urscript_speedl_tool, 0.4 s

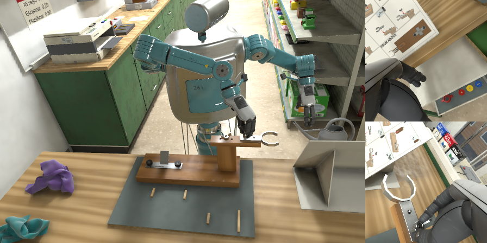R 139 596 732, 0 100 1, 41 1 -91, 5, tips 15 32 124, 16 61 125, 7 44 67. L 433 730 978, -1 99 13, -4 -13 99, 96, tips 15 12 123, 21 -106 124, 4 -106 125. Base. Camera 812, -8 58 81, 99 13 0

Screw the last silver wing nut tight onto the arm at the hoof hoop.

speedl(in_tool([-0.001, 0.004, -0.003, -0.04, 0.01, 2.03]), a=5) # right
rq_move(241) # right
set_thumb([-0.002, -0.002, 0.001]) # right
set_index([0.000, 0.000, 0.000]) # right
set_middle([-0.002, 0.000, 0.009]) # right
speedl(in_tool([0.000, 0.000, 0.000, 0.00, 0.00, 0.00]), a=5) # left
rq_move(0) # left
set_thumb([0.000, 0.000, 0.000]) # left
set_index([0.000, 0.000, 0.000]) # left
set_middle([0.000, 0.000, 0.000]) # left
set_base([0.000, 0.000, 0.000])
